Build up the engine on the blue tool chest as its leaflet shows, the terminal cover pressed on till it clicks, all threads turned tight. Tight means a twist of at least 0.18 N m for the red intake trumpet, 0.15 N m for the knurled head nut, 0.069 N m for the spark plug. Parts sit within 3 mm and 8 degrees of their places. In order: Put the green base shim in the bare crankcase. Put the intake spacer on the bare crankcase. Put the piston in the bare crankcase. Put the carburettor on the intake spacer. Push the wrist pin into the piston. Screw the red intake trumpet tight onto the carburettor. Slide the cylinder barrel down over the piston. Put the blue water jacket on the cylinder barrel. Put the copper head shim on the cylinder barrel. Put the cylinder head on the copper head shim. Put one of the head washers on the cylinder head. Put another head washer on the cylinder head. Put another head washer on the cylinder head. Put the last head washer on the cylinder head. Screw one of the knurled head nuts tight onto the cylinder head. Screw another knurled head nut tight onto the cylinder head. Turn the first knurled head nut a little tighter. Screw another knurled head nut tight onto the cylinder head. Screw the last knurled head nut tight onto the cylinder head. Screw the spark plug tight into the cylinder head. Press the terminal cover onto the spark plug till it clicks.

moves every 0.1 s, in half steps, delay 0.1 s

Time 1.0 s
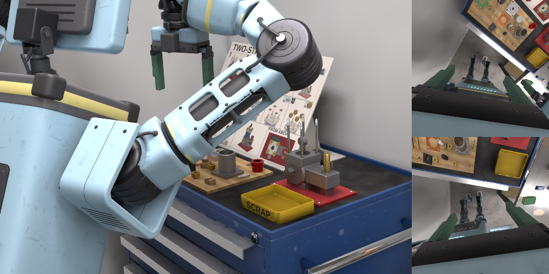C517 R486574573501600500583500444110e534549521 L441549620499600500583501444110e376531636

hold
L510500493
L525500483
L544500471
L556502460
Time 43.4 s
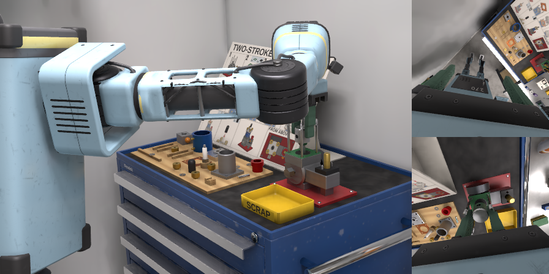C517 R550608596500600501555501416033e529565523 L425524648499600500592501462110e357495626

R500510500
R500510500
R500510500
R500506500
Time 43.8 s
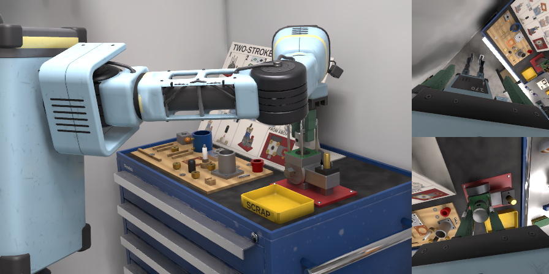C517 R550610596500600501555501416033e529565523 L425524648499600500592501462110e357495626

R500502500
hold
hold
R500500500499500498510
R500500500499500498508
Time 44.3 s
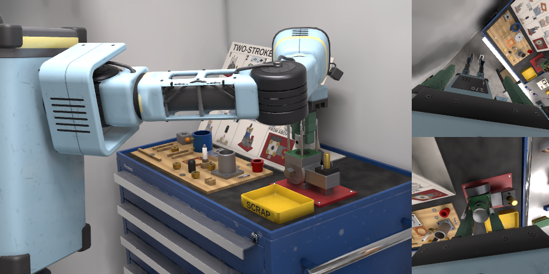C517 R550611596500600501555501416033e529565523 L425524648499600500592501462110e357495626

R500500500500500500500
hold
R500500500
hold
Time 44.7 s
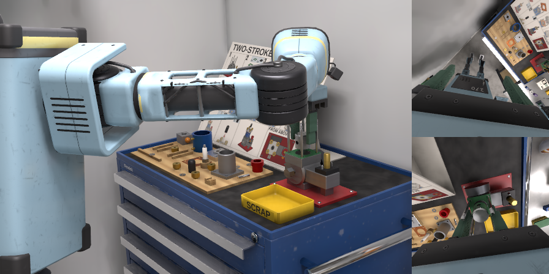C517 R550611596500600501555500416041e529565523 L425524648499600500592501462110e357495626

hold
hold
R500480500
R500458500
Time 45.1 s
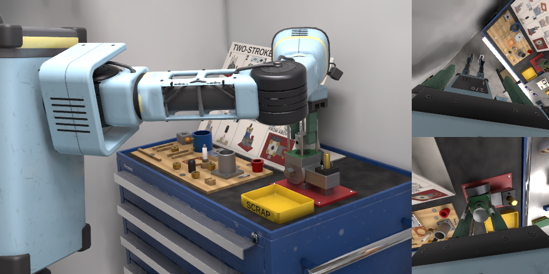C517 R550611596500600500555500416041e529565523 L425524648499600500592501462110e357495626

R497434504
R495422507500504500500
R484432522500512500500
R471458540498520501500e507478541
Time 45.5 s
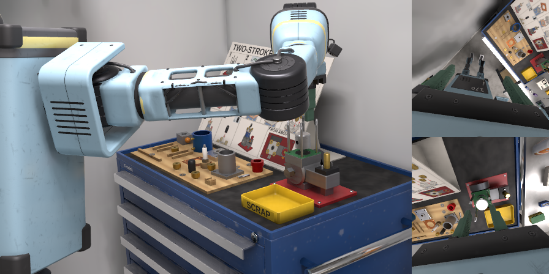C517 R549596597500600501553501415041e530563525 L425524647499600500592501462110e357495626

R457484560498530501500e507476548
R446504575500538500500
R438520581500542500500
R438524581500542500500
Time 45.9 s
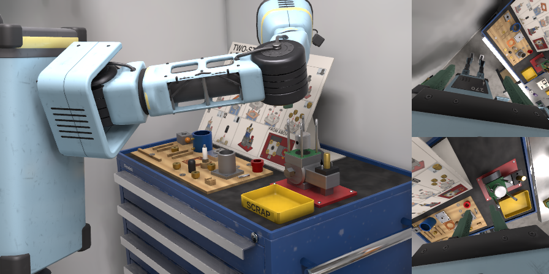C517 R539594611500600500531500405041e531559535 L425524648499600500592501462110e357495626

R440524580500542500500
R440526580501542502500
R440528580501542502500e492490573
R440528580500542500500
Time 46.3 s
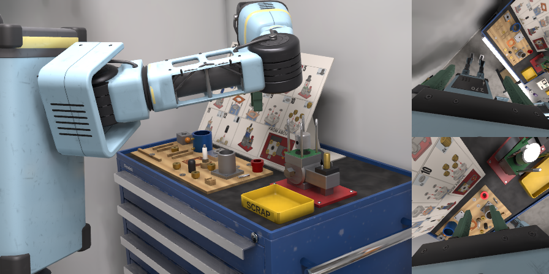C517 R525599629500600500500500400041e531558551 L425524647499600500592501462110e357495626

R441524579502542499500
R440526580502542499500
R440526580502544499500
R440528580501544502500
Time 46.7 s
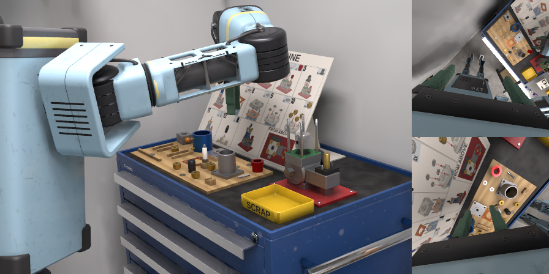C517 R512605646500600500468500405041e527556569 L425524647499600500592501462110e357495626

R442526581501542502500
R441528582500542500500e457502583
R440526580502542499500e450502579
R440526580502542499500e445508577
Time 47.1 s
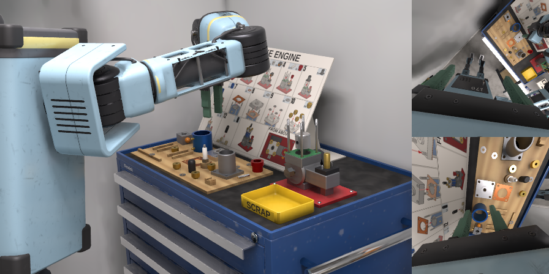C517 R499611664500600499439499421041e519557587 L426524648499600500592501462110e357495626

R441524579502542499500e438510576
R442530576500540500500e434514574
R449524568500536500500
R458520555500530500500
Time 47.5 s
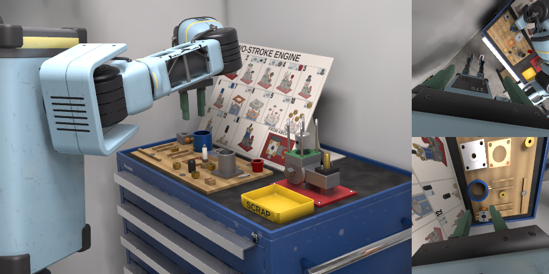C517 R486617681500600500418499443041e505560604 L426524648499600500592501462110e357495626

R471512540502520499500
R480512523502512499500
R488518515502508499500
R493522513502506499500
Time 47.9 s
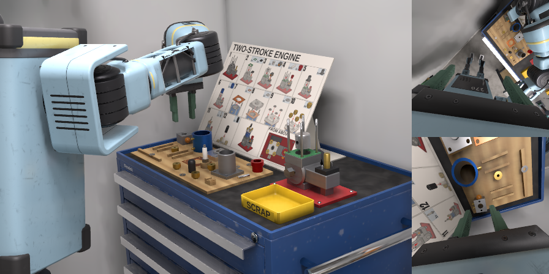C517 R480620688500600500411500455041e495562613 L425524647499600500592501462110e357495626

R496524506
R500522500
R500514500
hold
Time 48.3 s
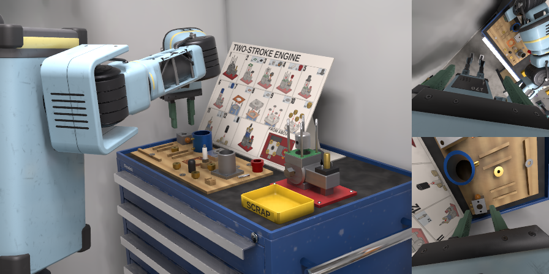C517 R480625689500600500410500457041e493565614 L425524648499600500592501462110e357495626

hold
hold
hold
hold
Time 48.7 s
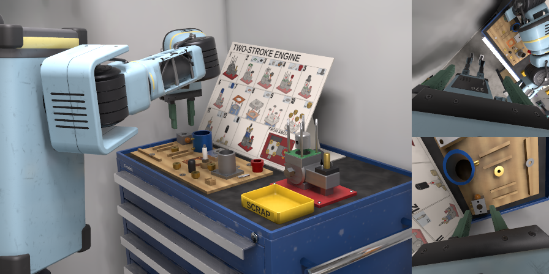C517 R480625690500600500410500457041e493565614 L425524648499600500592501462110e357495626

hold
hold
hold
hold
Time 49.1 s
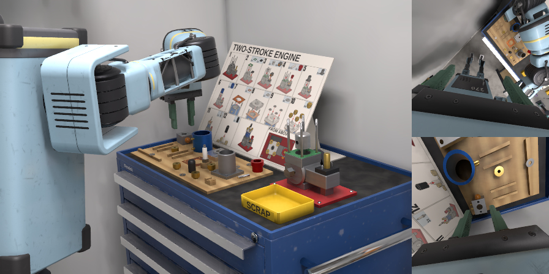C517 R480625690500600500410500457041e493565614 L425524648499600500592501462110e357495626

hold
hold
R504514498
R504528500
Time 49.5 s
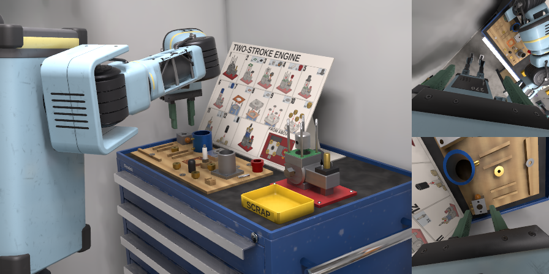C517 R480625690500600501410500457041e493565614 L425524648499600500592501462110e357495626

R504532500
R500526500
R500520500
R500514500
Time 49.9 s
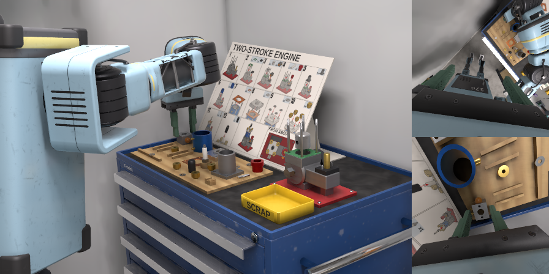C517 R480631690500600500410500457041e493568614 L426524648499600500592501462110e357495626

R500508500
hold
hold
R500502500501500502478
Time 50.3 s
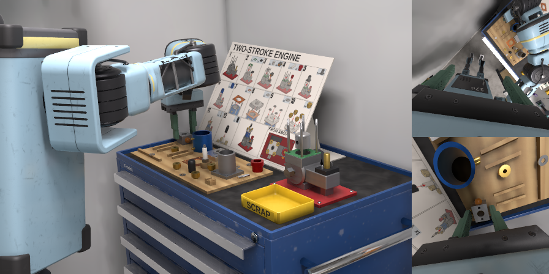C517 R480633690500600500410500457041e493569614 L425524647499600500592501462110e357495626

hold
hold
hold
hold
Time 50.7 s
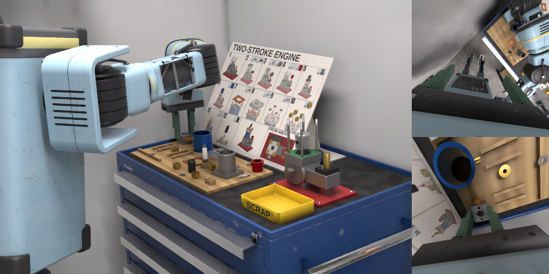C517 R480633690500600501410500457031e493569614 L425524648499600500592501462110e357495626

hold
hold
hold
hold
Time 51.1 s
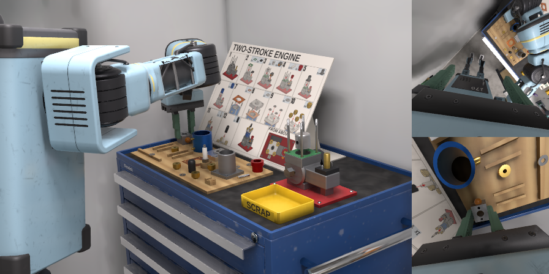C517 R480633690500600501410500457031e493569614 L425524648499600500592501462110e357495626

R500482500
R502458499498502501500
R507432492500504500500
R513424482500508500500
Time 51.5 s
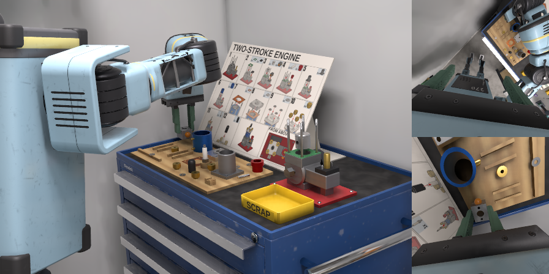C517 R481627689499600500409500458031e494567614 L426524648499600500592501462110e357495626

R530436458500516500500
R546454436498524501500
R557466422498528501500
R559470418498530501500
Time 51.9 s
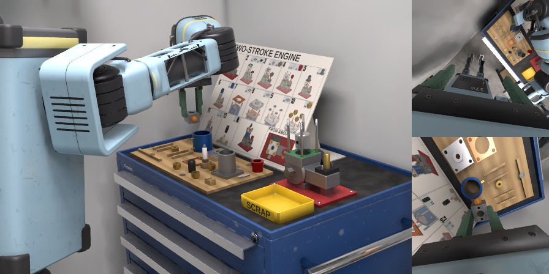C517 R488614679500600501404500471031e504559606 L425524648499600500592501462110e357495626

R560472416498532501500
R560470416498532501500
R560470416498532501500e549482415
R560470416500532500500
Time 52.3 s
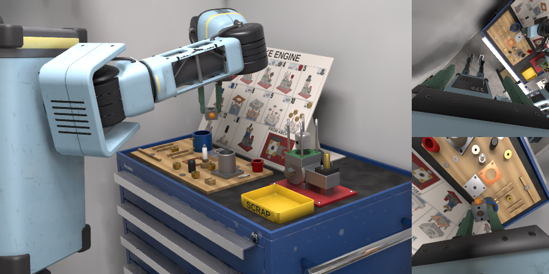C517 R501608661500600500400500494031e518556588 L425524648499600500592501462110e357495626

R562470415500532500500
R560474416498532501500
R561470417498532501500
R561470417498530501500
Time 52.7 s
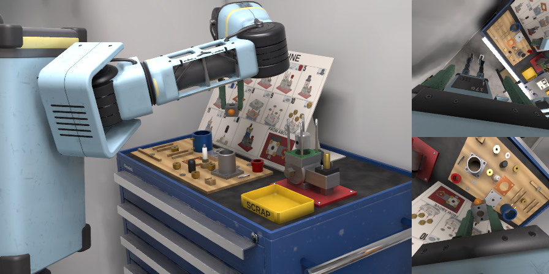C517 R515602642499600501402499518031e527554569 L426524648499600500592501462110e357495626

R560470416498530501500
R560472416497532499500
R561472417499532498500
R560474416500532500500
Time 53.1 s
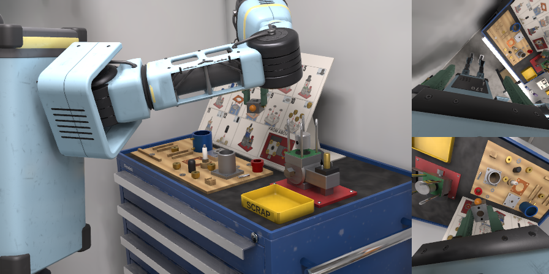C517 R528595624500600500409499541031e531555551 L425524647499600500592501462110e357495626

R560478416498532501500
R562484415498532501500
R564490414499530498500
R563496412499530498500
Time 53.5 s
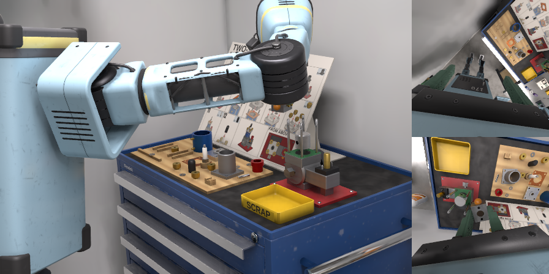C517 R542591605499600501421499562031e531558535 L425524648499600500592501462110e357495626

R563496412500532500500
R560498416498532501500
R556512425497528499500
R544528437499522498500
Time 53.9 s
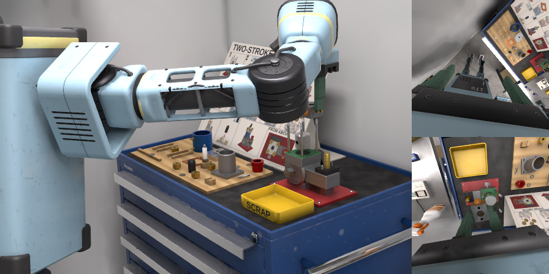C517 R555591587499600500438499578031e529563521 L425524647499600500592501462110e357495626

R529552460500514500500
R513566482500506500500
R504562494
R499544498
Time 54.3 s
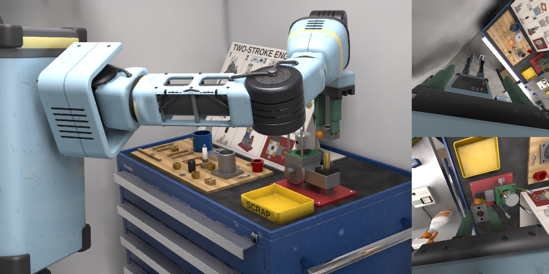C517 R561603579499600500445500584031e527566514 L426524647499600500592501462110e357495626

R498522501
hold
hold
hold
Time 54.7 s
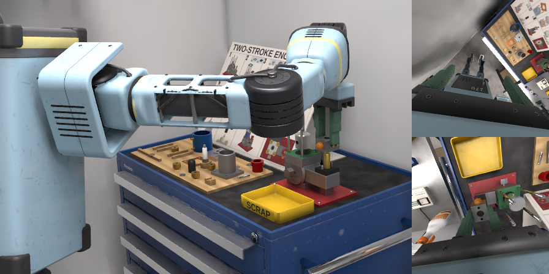C517 R560607579500600500445500584031e526567512 L425524647499600500592501462110e357495626

hold
hold
hold
hold
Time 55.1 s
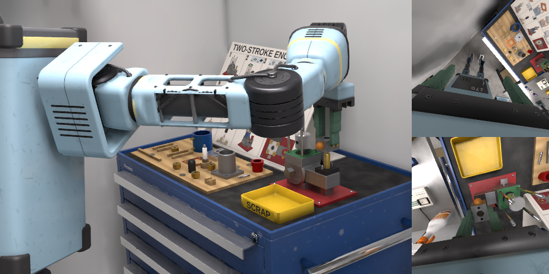C517 R560607579500600500445499583031e526567512 L425524648499600500592501462110e357495626

hold
hold
hold
hold
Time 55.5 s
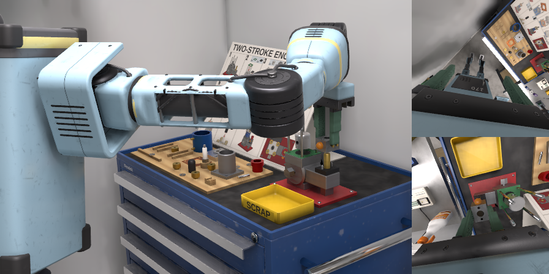C517 R560607579499600500445499583031e526567512 L426524648499600500592501462110e357495626

hold
hold
hold
hold
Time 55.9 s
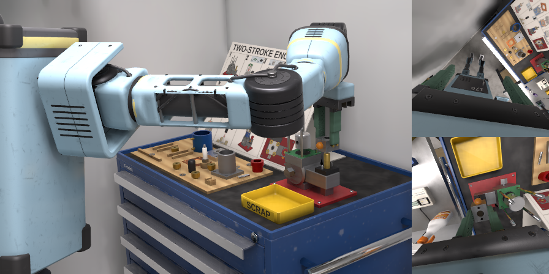C517 R560607579500600500445499583031e526567512 L425524648499600500592501462110e357495626

hold
hold
hold
hold
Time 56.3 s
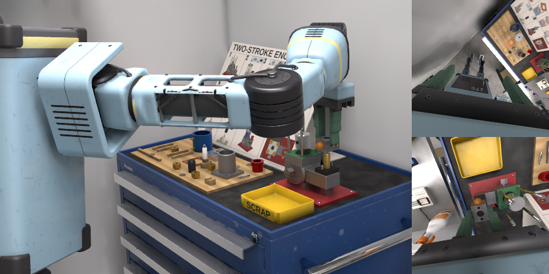C517 R560607579500600500445499583031e526567512 L425524648499600500592501462110e357495626

hold
hold
hold
hold
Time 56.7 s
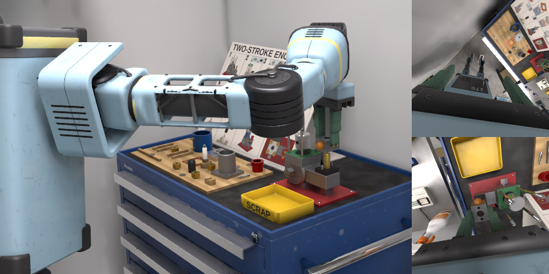C517 R560607579500600500445499583031e526567512 L425524648499600500592501462110e357495626

hold
hold
hold
R500502500
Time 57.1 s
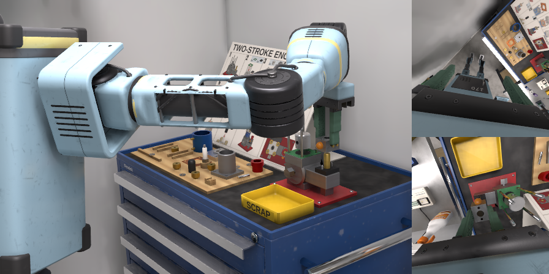C517 R560607579500600500445499583031e526567512 L425524648499600500592501462110e357495626

R501504502
R501508502
R499508503
R498508501
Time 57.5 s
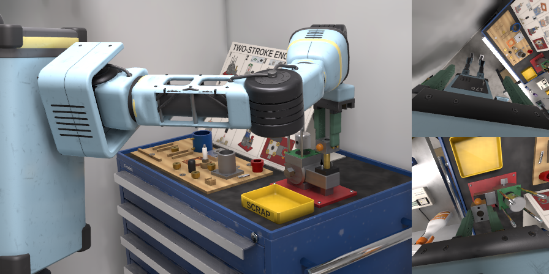C517 R560608580499600500445499583031e526567512 L425524648499600500592501462110e357495626

R500508500
R500506500
R500506500
R500508500
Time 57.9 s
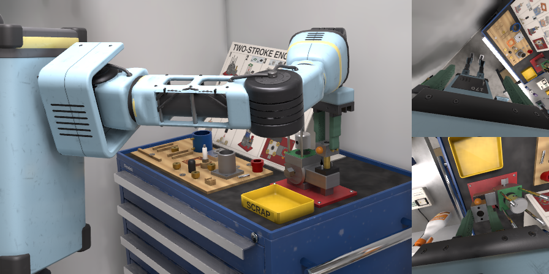C517 R560610580499600500445500583031e526567512 L425524647499600500592501462110e357495626

R500510500
R500508500
R500508500
R500510500
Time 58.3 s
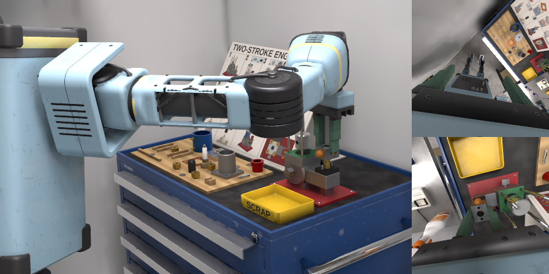C517 R560612580499600500445500584031e526567512 L426524648499600500592501462110e357495626

R500510500
R500510500
R500510500
R500508500
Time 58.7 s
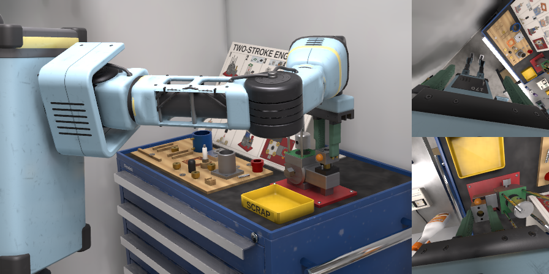C517 R560614580499600500445500583031e526568512 L425524648499600500592501462110e357495626

R500506500
R500506500
R500506500
R500508500
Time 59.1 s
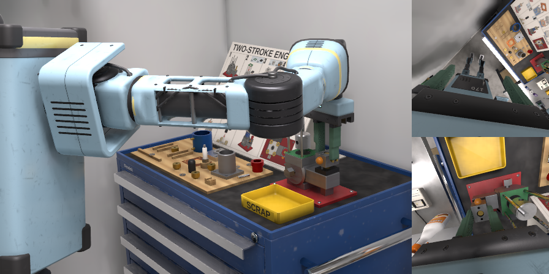C517 R560616580499600500445499583031e526568511 L425524648499600500592501462110e357495626

R500508500
R500508500
hold
hold
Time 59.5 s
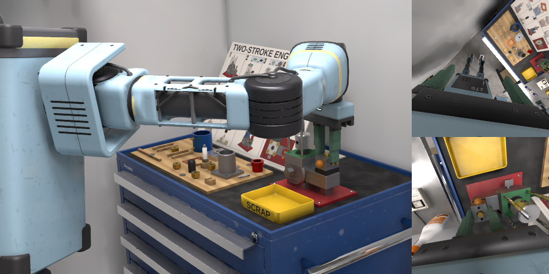C517 R560617580500600500445499583031e526568511 L425524648499600500592501462110e357495626

hold
hold
R500500500500502500510
R500500500500502500508
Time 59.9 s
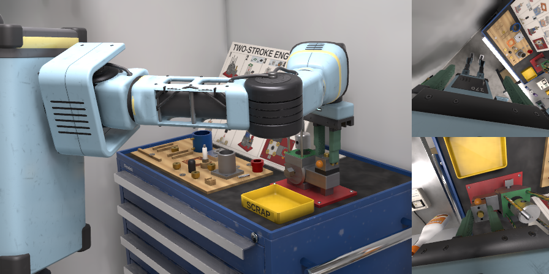C517 R560617580500600500445500584033e525568511 L425524648499600500592501462110e357495626

hold
hold
hold
hold
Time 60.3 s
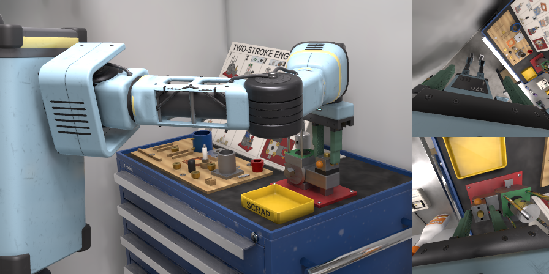C517 R560617580500600500446500584039e526568511 L425524648499600500592501462110e357495626

R500480500
R500458500
R501432502
R499414503
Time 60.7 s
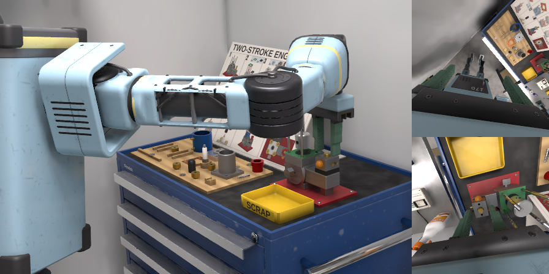C517 R560611580500600500446500584039e526567512 L426524648499600500592501462110e357495626

R491412509
R482422518500500500496
R464450534500502500500
R445478550500504500496
